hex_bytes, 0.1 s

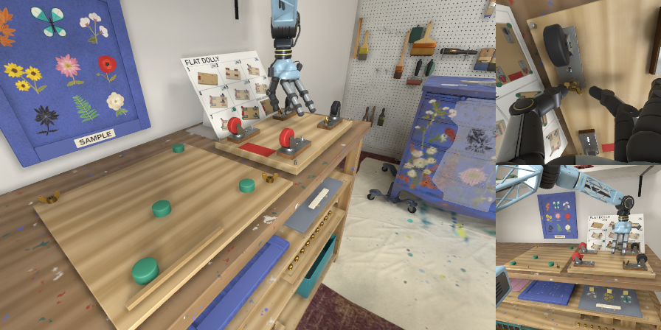R 122 246 898, 0 100 1, 60 0 -80, 38, tips 0 -32 176, 30 125 157, 0 30 178, -30 125 157. Base. Camera 321, -2 48 88, 100 4 0

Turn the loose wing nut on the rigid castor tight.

84C846802800800800B86800800800800800800800800800800800800800800800
